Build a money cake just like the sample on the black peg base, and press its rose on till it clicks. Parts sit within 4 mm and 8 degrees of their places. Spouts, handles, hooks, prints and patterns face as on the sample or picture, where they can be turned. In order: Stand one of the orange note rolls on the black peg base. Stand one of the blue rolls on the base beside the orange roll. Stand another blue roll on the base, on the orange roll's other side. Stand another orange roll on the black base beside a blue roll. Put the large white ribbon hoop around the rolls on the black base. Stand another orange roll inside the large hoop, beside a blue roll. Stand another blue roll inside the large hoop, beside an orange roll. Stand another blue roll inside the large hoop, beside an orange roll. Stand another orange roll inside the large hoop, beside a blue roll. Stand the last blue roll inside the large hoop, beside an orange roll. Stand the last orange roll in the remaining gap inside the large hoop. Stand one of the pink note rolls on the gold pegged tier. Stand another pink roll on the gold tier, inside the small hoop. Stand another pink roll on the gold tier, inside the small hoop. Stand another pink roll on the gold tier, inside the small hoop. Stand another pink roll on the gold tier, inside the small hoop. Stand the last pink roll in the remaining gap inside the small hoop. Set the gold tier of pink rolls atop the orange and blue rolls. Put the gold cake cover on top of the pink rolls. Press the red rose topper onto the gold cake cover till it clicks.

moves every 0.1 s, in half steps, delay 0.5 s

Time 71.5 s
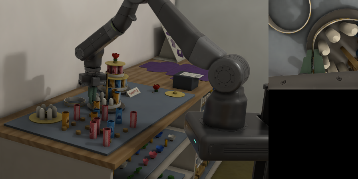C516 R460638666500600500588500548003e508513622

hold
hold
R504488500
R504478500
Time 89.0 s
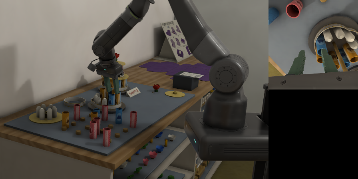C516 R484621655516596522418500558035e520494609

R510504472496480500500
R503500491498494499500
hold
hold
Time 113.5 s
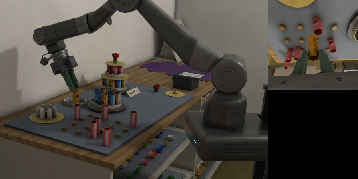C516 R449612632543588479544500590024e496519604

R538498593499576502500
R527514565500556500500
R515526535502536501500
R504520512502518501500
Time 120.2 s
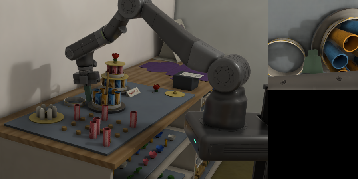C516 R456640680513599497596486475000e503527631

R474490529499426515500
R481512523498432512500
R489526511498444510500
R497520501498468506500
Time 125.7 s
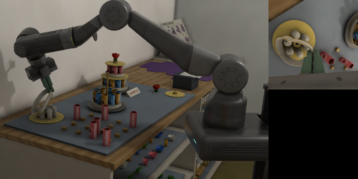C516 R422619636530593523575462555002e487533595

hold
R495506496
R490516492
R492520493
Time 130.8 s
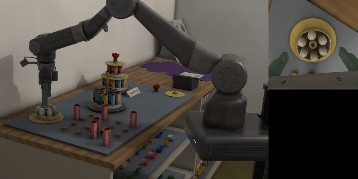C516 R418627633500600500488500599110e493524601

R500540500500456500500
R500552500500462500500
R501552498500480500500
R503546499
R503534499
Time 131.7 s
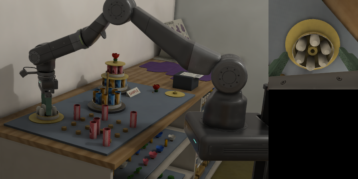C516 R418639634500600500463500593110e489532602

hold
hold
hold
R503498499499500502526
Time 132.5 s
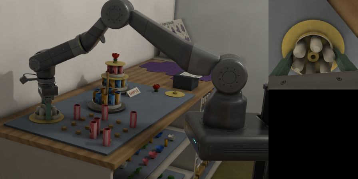C516 R418643633500600501463499593084e488533602

hold
R503494499
R503478499
R503460499500502500500
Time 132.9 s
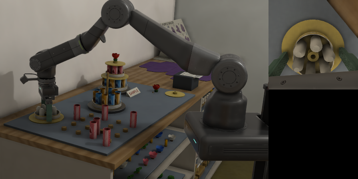C516 R418643633499600500463500593110e489532602

R501460498500514500500
R501472498500530500500
R501480498500558500500
R503480499500584500500
R503480499500594500500
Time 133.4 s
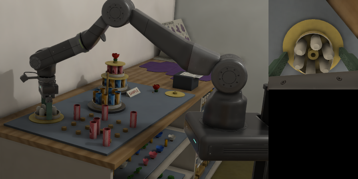C516 R418640633499600500463500593110e489531602

R503480499500596500500
R501482498500596500500
R501482498500594500500
R503482499499578502500
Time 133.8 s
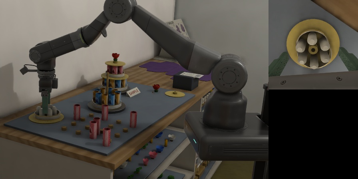C516 R418634633499600500495500600110e491528601

R503482499499556502500
R502486501500528500500
R500494500500508500500
R503498499
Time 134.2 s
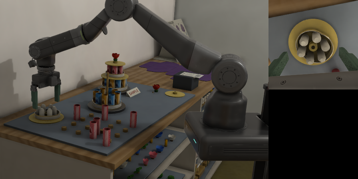C516 R418631633500600500562500579110e492526601

R503498497500500500500
hold
R503502499
R506518502
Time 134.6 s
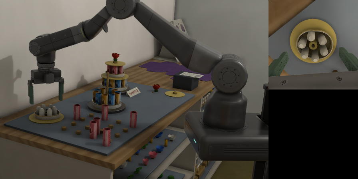C516 R418628634500600500585500553110e493524601

R507538503
R506550500
R504550500
R503544499
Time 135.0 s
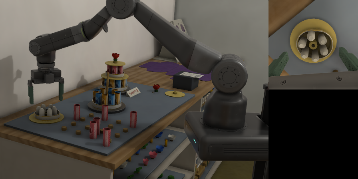C516 R418628633500600500585500553110e493524601

R501534498
R495518496
R494502493
R496498494
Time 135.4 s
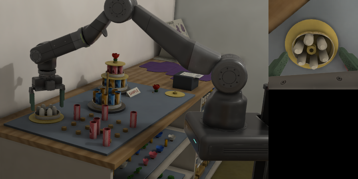C516 R419637634500600500585500553110e491528602

hold
hold
R503498499500500500479
hold
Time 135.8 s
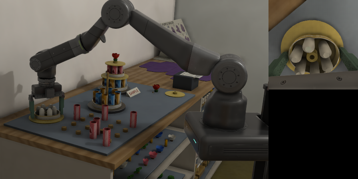C516 R418643633500600500585500553110e489533602

hold
hold
hold
hold
hold
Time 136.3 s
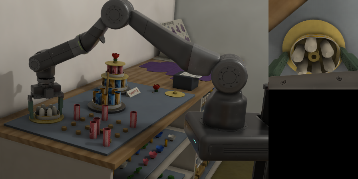C516 R417643633500600500585500553109e488533602

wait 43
R503498499500500500521
hold
hold
hold
hold
hold
R501494498
R501482498
R503468499
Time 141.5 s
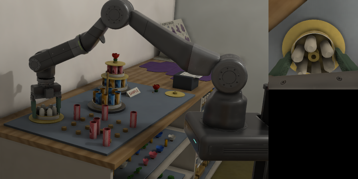C516 R417643633500600500585500553089e488533602

R504450500
R504436500
R503442499
R503460499
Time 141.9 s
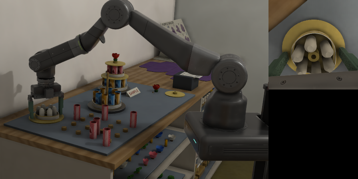C516 R417643633500600500585500553110e488533602

R502480501
hold
hold
hold
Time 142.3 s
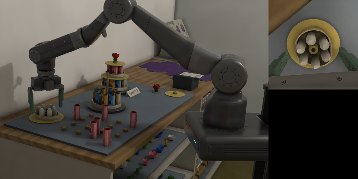C516 R418631633500600500585500553110e492525601

R503506497500526500500
R504516495500554500500
R506520496500574500500
R505518498500584500500
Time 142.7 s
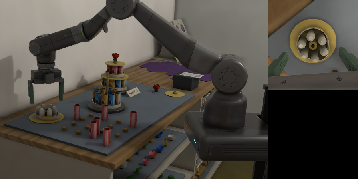C516 R418628634500600500585500553110e493524601

R503518499499584502500
R503522499501574503500
R503528499500546500500
R501532498500518500500
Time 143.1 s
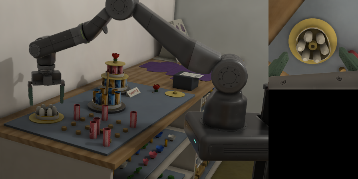C516 R418630633500600500596500529110e492525601

R501534498
R501532498
R498518499
R495504502500500500480
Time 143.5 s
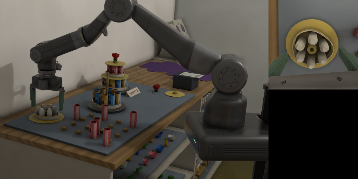C516 R418635633500600500596500472110e491527601

hold
hold
hold
R501496498500500500520
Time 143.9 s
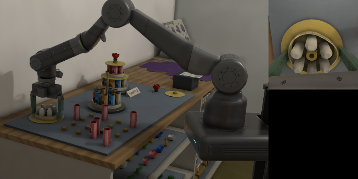C516 R418643633500600500595500469110e489532602

hold
hold
hold
R503496499
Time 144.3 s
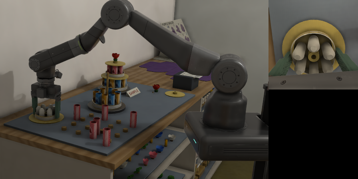C516 R417643633500600500595500469090e488533602

R503484499
R503468499
R503450499
R503438499
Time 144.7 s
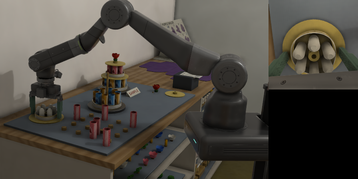C516 R417643633500600500595500469110e488533602

R503442499
R503458497
R503480497
R503492499
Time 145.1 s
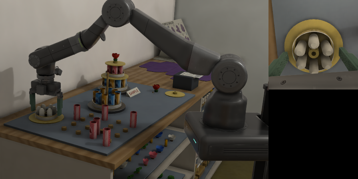C516 R417639633500600500595500469110e489531602

hold
hold
R520496497502494501460
R544494497502488501460
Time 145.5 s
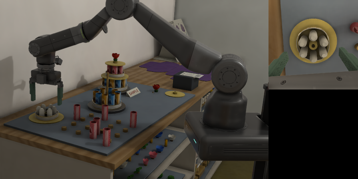C516 R418628633500600500595500469110e492524601

R571490499499484502460
R590488499500482500460
R599486497500480500460
R596486495500480500465
R578490497500484500500
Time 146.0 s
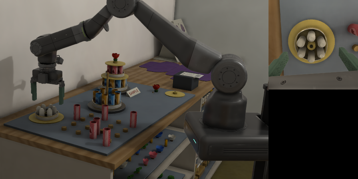C516 R422628633500600501596500473109e495520601

R554494499501488498500
R529496498
hold
hold
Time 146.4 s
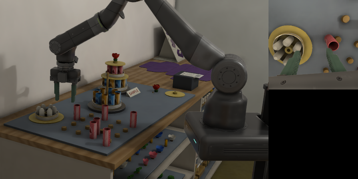C516 R442625633499600500599501487035e505506601

hold
R500514500
R498530499500498500500
R498536499
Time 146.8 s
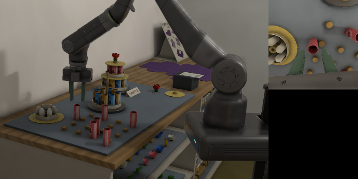C516 R449624633500600500600500492035e509502601

R501530498
R503516499
hold
R503498499
R503498499500500500486
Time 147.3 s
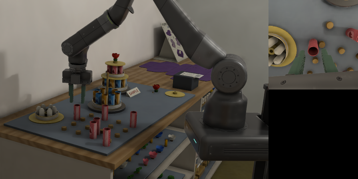C516 R449628633500600500600500493035e507504601

hold
hold
hold
hold
hold
